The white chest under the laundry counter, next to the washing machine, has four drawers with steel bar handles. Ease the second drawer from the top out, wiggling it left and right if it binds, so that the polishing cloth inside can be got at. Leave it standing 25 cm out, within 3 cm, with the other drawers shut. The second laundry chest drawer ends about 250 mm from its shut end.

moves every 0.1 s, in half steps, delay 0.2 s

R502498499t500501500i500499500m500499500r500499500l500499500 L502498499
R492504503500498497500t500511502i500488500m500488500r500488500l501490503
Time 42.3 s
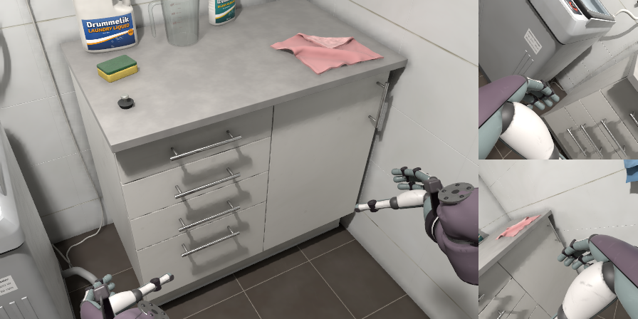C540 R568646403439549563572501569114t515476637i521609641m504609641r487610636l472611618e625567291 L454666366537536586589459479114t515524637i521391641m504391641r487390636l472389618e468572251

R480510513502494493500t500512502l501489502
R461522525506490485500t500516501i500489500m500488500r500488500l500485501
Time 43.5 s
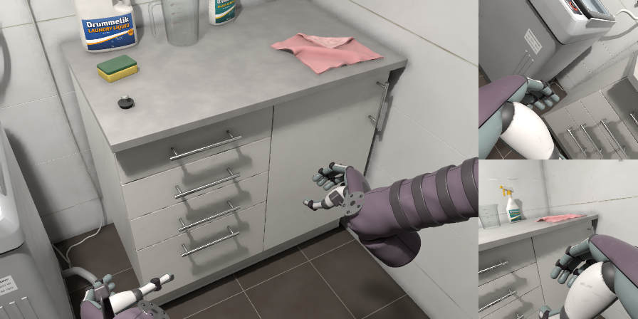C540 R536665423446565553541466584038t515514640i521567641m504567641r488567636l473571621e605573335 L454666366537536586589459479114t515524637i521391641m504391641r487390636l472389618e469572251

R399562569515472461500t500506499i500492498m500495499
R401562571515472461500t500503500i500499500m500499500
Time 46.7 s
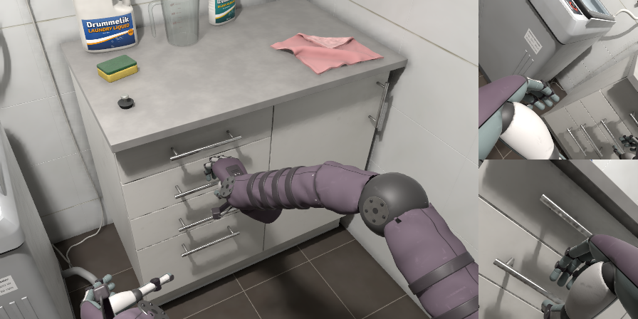C540 R483704468473582551462443573029t515520639i521564640m504564640r488565636l473568621e556619366 L454666366537536586589459479114t515524637i521391641m504391641r487390636l472389618e469571250

R489536521
R495532514t500504500i500496500m500496500r500495500l500495500
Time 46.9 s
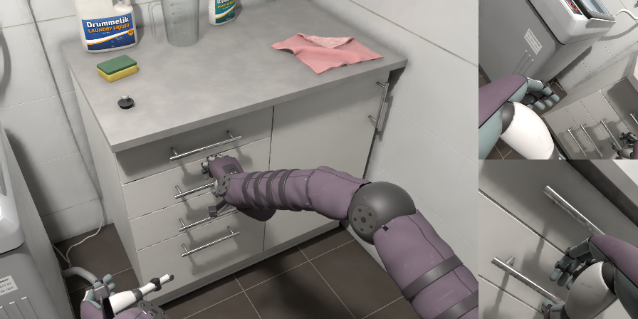C540 R481707472474582551461443572029t515520639i521564640m504564640r488565636l473568621e553625366 L454666366537536586589459479114t515524637i521391641m504391641r487390636l472389618e469571250

R498524507
R500516503i500496500m500496500r500495500l500495500
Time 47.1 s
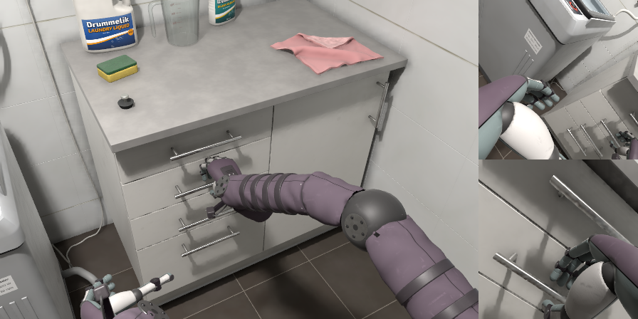C540 R481710473474582551461443572028t515521639i521563640m504564640r488564636l473567621e552628367 L454666366537536586589459479114t515524637i521391641m504391641r487390636l472389618e469571250

Rt500503500i500496500m500496500r500495500l500495500
Ri500496500m500496500r500495500l500495500
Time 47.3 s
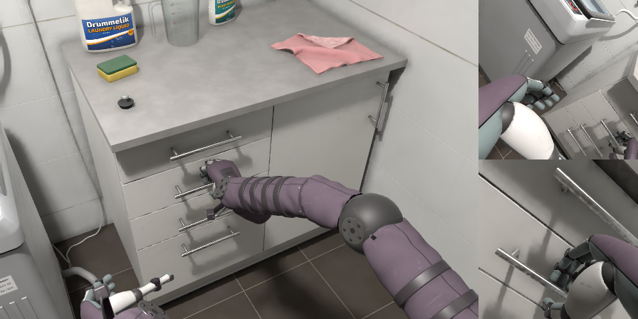C540 R480712474474582551462443572021t515524639i521560640m504560640r488560636l473563621e552630367 L454666366537536586589459479114t515524637i521391641m504391641r487390636l472389618e469571250

R500500497t500503500i500496500m500496500r500500499l500495500
Rt500503500i500501500m500500501r500501499l500495500
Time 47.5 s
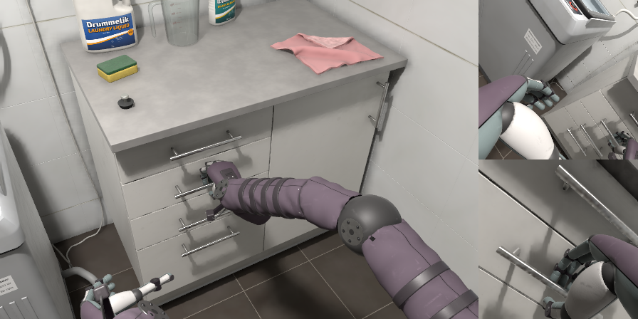C540 R480712474474582551462442572018t515525639i521558640m504558640r487559637l473560621e552631367 L454666366537536586589459479114t515524637i521391641m504391641r487390636l472389618e469571250

Rt500503501i500501500m500501500l500495500
Rt500503501l500495500
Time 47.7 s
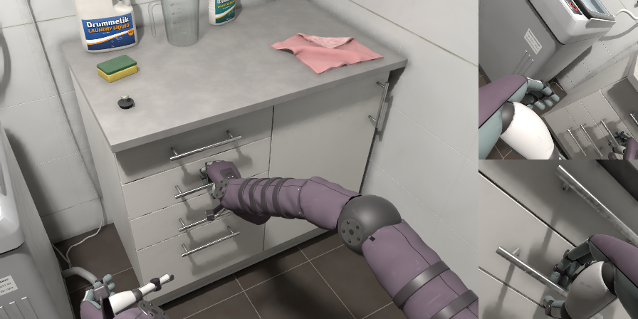C540 R480712474474582551462442572016t515527639i521558641m504558641r487560636l473557621e552631367 L454666366537536586589459479114t515524637i521391641m504391641r487390636l472389618e469571250

Rt499504500l500495500
Rt499505500l500495500
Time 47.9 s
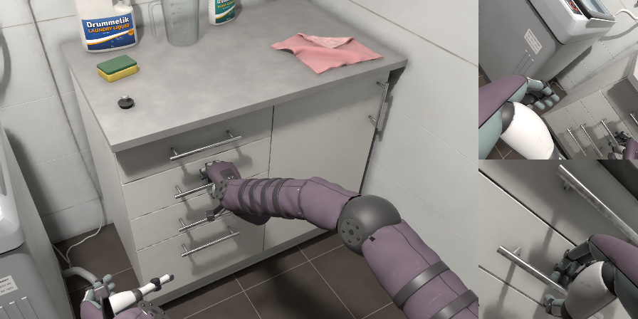C540 R480712474474582551462443572015t516529640i521559641m504559641r487560636l473553621e552631367 L454666366537536586589459479114t515524637i521391641m504391641r487390636l472389618e469571250

Rt500505500
R500500497t500504500
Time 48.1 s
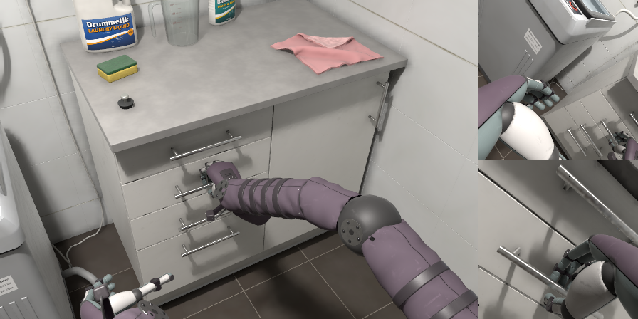C540 R480712474474582551461442572012t515532640i521559641m504559641r487560636l473551621e552631367 L454666366537536586589459479114t515524637i521391641m504391641r487390636l472389618e469571250

Rt500505500
Rt500504498i500497499m500498499l500507500
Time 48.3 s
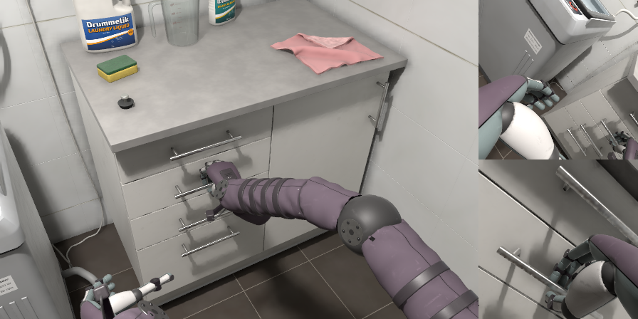C540 R480712473474582551461442572009t515534640i521559641m504559641r487560636l473549621e552631367 L454666366537536586589459479114t515524637i521391641m504391641r487390636l472389618e469571250

Rt501514495i499491497m500495498r500498499
Rt503526488i499484494m500491496r501496499
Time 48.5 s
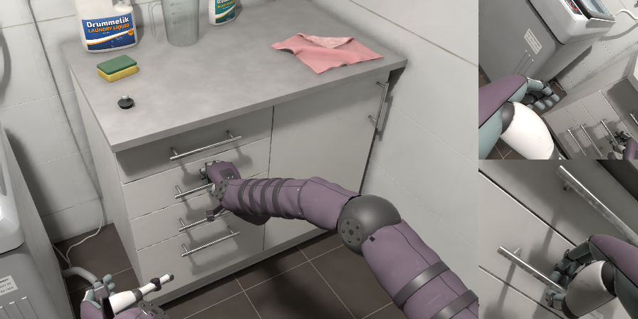C540 R480712473474582551461442572007t515537640i521559641m504559641r487560636l473550621e551631367 L454666366537536586589459479114t515524637i521391641m504391641r487390636l472389618e469571250

Rt504533483i498480491m500489495r501495498
Rt504530484r501494498l500498499
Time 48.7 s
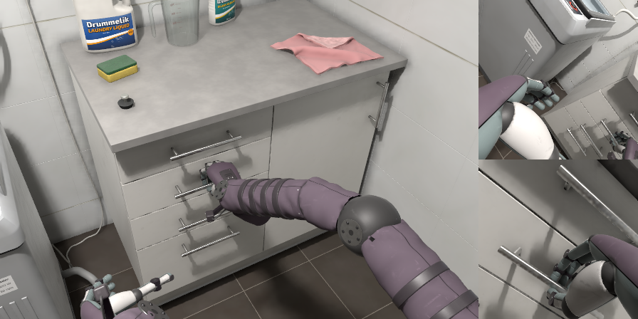C540 R480713473474582551461443572001t515541638i521556640m504557640r487560636l473556621e551631367 L454666366537536586589459479114t515524637i521391641m504391641r487390636l472389618e469572250

R504490495t504529485i498481491m501490495l500495498e510494503
R509490486t504527486m501491496
